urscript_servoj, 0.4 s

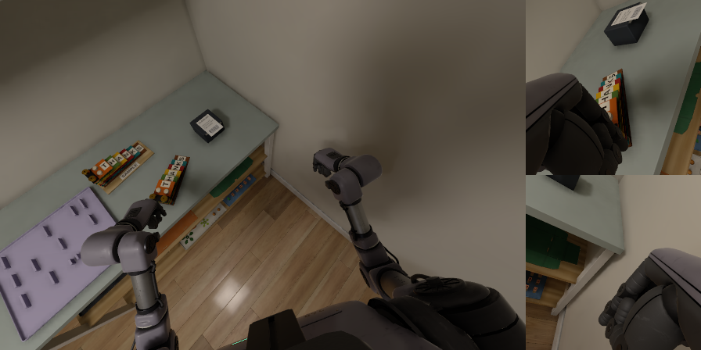R joints -7 18 133 18 -87 5, 410 -300 147, 0 0 -100, 99 15 0, 0, tips 21 44 80, 20 48 125, 5 43 75, -11 40 66, -27 37 60. L joints -7 18 133 18 -87 5, 410 301 147, 0 0 -100, -99 15 0, 0, tips 21 -44 80, 20 -47 124, 5 -43 74, -11 -40 66, -27 -37 59. Torso joints 557. Base. Head -17 69. Camera 213 -16 784, 35 -11 -93, -29 -96 0
servoj([-0.1236, 0.3059, 2.3236, 0.3072, -1.5203, 0.0840]) # right
rq_move(255) # right
set_thumb([0.021, 0.044, 0.080]) # right
set_index([0.020, 0.048, 0.125]) # right
set_middle([0.005, 0.043, 0.075]) # right
set_ring([-0.011, 0.040, 0.066]) # right
set_little([-0.027, 0.037, 0.060]) # right
servoj([-0.1224, 0.3081, 2.3228, 0.3087, -1.5211, 0.0845]) # left
rq_move(255) # left
set_thumb([0.021, -0.044, 0.080]) # left
set_index([0.020, -0.047, 0.124]) # left
set_middle([0.005, -0.043, 0.074]) # left
set_ring([-0.011, -0.040, 0.066]) # left
set_little([-0.027, -0.037, 0.059]) # left
set_torso([0.557])
set_base([0.000, 0.000, 0.0000])
set_head([-0.2988, 1.2014])

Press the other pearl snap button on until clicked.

halt
